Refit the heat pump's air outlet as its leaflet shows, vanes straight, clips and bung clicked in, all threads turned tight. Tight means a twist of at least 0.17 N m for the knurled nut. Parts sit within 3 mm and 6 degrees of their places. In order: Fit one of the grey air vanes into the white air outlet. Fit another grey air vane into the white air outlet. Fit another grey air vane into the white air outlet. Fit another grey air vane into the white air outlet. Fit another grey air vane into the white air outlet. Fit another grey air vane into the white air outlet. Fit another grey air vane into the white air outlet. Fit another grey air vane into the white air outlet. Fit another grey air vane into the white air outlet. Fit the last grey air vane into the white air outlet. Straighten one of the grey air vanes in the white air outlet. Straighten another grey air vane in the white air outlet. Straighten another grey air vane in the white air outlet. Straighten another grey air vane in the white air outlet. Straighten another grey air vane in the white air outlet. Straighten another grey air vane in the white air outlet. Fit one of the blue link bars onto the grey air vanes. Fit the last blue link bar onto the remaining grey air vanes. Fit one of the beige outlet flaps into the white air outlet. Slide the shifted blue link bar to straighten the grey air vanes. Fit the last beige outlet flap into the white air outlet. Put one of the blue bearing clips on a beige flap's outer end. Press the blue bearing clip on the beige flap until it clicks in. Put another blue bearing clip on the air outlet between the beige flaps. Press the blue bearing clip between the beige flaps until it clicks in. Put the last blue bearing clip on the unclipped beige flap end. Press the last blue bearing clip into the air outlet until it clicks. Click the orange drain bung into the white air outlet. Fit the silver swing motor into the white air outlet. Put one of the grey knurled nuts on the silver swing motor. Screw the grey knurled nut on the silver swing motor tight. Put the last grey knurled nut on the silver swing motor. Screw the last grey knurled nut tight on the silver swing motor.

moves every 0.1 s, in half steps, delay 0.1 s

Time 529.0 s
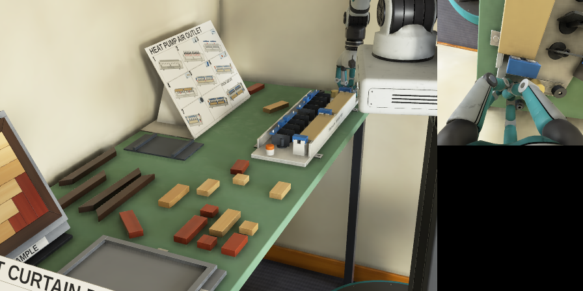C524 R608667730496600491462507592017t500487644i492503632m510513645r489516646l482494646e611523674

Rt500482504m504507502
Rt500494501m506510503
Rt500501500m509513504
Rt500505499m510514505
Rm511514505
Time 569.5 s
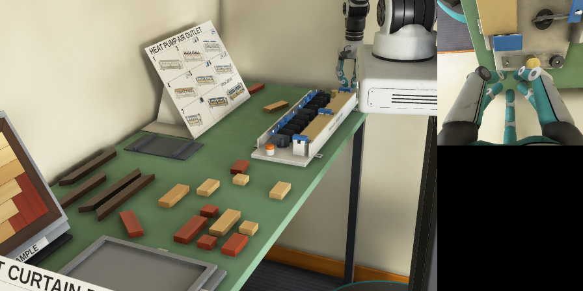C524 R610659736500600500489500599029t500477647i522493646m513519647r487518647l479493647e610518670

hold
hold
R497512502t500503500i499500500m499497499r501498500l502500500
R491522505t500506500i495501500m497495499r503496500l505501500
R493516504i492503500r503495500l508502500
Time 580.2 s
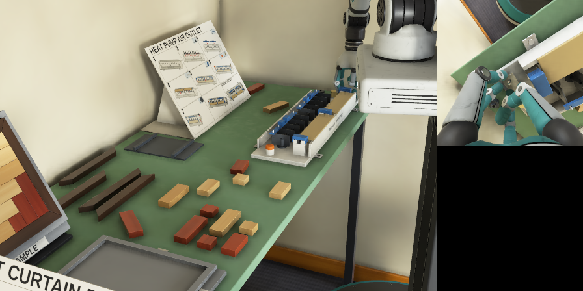C524 R608667730496600491407500538024t500481646i480507593m512517647r488516647l480494647e611523674

Rt500524489m490485490r511485490l517505490
Rt500525483m490486489r510486489l517505489
Rt500524483m490489490r509487489l516505489
Rt500523482m490490490r509487489l516504489
Rt500525476l516503488
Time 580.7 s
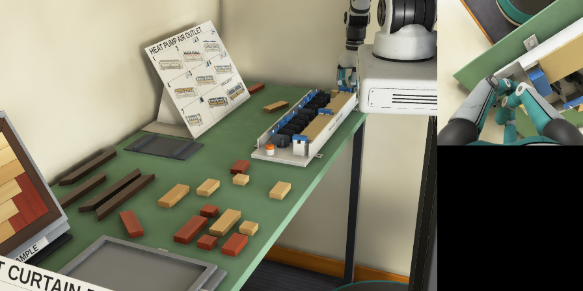C524 R609666730496600491407500538000t500497642i480507593m507506640r496507641l489499642e611523674

Rt500525477r508487489
Rt500526479m489490491l516503489
hold
hold
hold
R493506499500514500500r508486489
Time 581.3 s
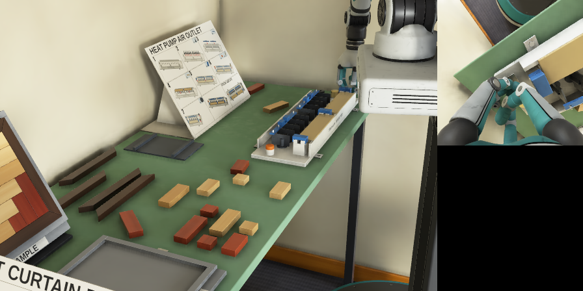C524 R609666729496600491407500538000t500498643i480507593m507506641r496509641l489500642e611523673

R493506499499532498500m489489490
R491506500498548497500
R491504500498560497500
R491506500499566494500
R494506501499566494500
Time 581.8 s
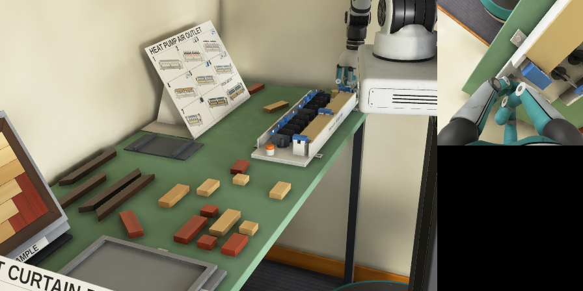C524 R609666729496600491429503570000t500498643i480507593m507506641r496509641l489500642e611523673

R492506502498560497500
R492506502498552497500
R494506501498542497500
R495506503499532498500
R495506503502520499500
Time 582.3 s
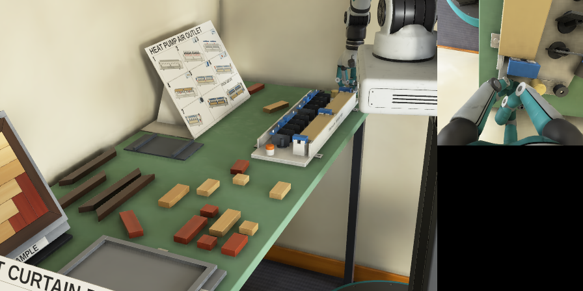C524 R609666729496600491469508595000t500499643i480507593m507506641r496509641l489500642e611523673

R495506503502510499500
hold
hold
hold
R495506503501486502500
R496506505502472503500
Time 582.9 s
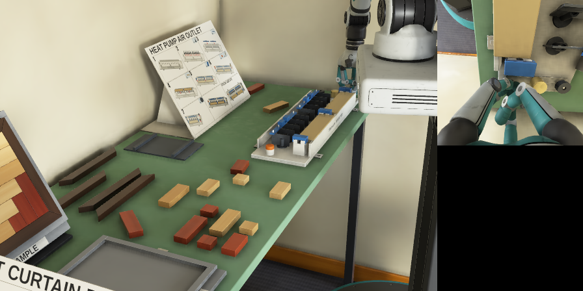C524 R609666729496600491474508596000t500499643i480507593m508506641r496509641l489500642e611523673

R496506505501478502500
hold
hold
Rt500512492m500505504r495502504l497495504
Rt500486504m506512506r490509505l490493505
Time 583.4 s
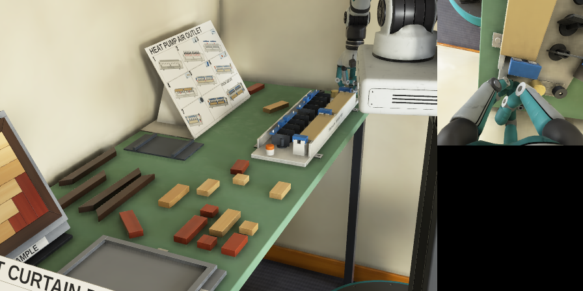C524 R609666729496600491463507592000t500499643i480507593m508506641r496509641l489500642e611523673

R495506503t500484504
Rt500484504
Rt500484502r498503501
Rt500480504m504508503
Rt500487504m506512504
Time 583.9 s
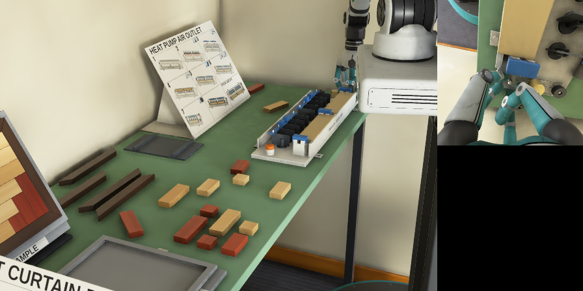C524 R608667730496600491463507592028t500475648i480507593m511514645r487518646l479494647e611523674

Rt500495503m507515504
Rm508516504
Rm509516504
Rm509513505
Rm510509505
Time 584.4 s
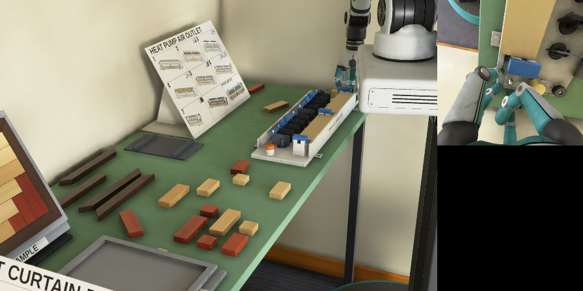C524 R609666729496600491463506593035t500470651i480507593m512521646r487518646l479493647e611523674

R496504500500498500500m510505504
R496502500500488500500m510502503
R495500498500474500500m510500503
R495498496501448502500m511498502
R495500496503426505500m511497501
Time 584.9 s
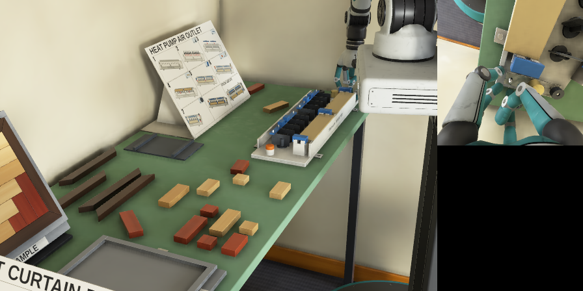C524 R609666730495600492451505587034t500470651i480507593m514518648r487518646l479493647e611523673

R496502497504420507500m505500499
R499502498503426505500t500503499m495500498
R501502497502446503500t500505497m492501498
R501500497502464503500t500506497m493501499
R499500498501482502500t500504497m495501499
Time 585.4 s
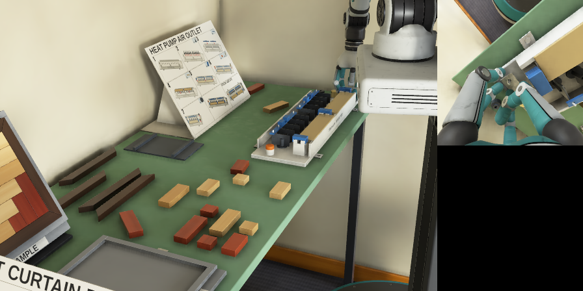C524 R608667730496600492408499540032t500475648i480507593m516518647r487518646l479493647e611523674

Rt500503498
Rm499500500
hold
Rt500510500m495493500r505493500l508503500
Rt500521493m491487493r510487492l517505491
Rt500524489m489485490r511485490l517505490
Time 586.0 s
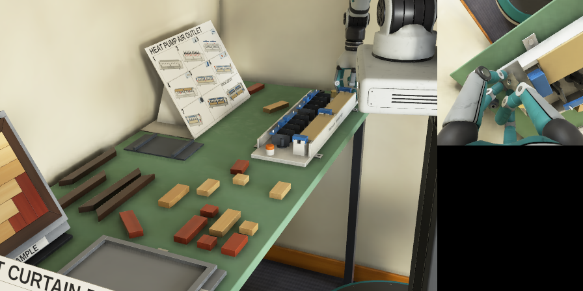C524 R608667730496600491407499537026t500479647i480507593m513517647r488517647l480494647e611523674

Rt500525485m490486489r510486489l517505489
Rt500524483m490487489r509487489l515506488
Rt500524483m490489490r509488490l515505489
R496500500t500524481m489489488r508487490l515504489
Rt500521482m489490489
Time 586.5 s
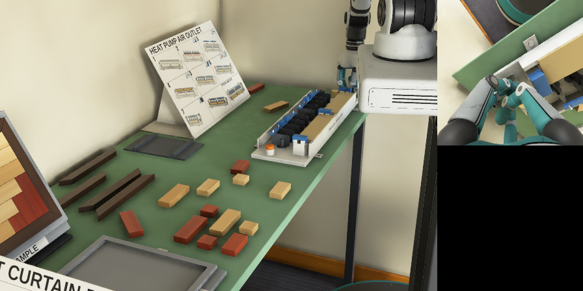C524 R609666729496600491407499538000t500497642i480507593m506504640r497508640l491499641e611523674

Rt500517487
Rt500515489r507486489l516502489
Rt500514489m488490490
Rt500514490
hold
R496506500500502500500t500515489m488490489
R496506500500516500500
